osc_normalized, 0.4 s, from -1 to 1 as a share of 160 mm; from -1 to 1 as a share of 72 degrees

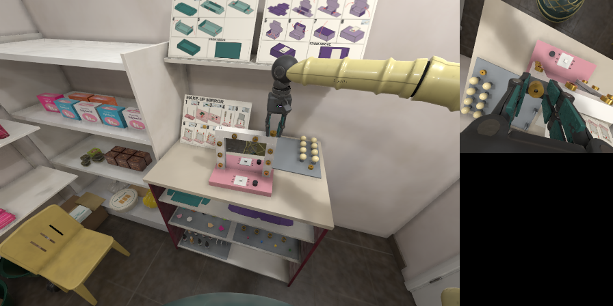R 772 -141 289, 0 1 -100, 10 100 1, 33. Base. Camera 136 4 677, 78 4 -63, 5 -100 0

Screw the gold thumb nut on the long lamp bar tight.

[0.000, -0.003, 0.001, -0.004, 0.001, -0.082, 0.99, 0.000, 0.000, 0.000]
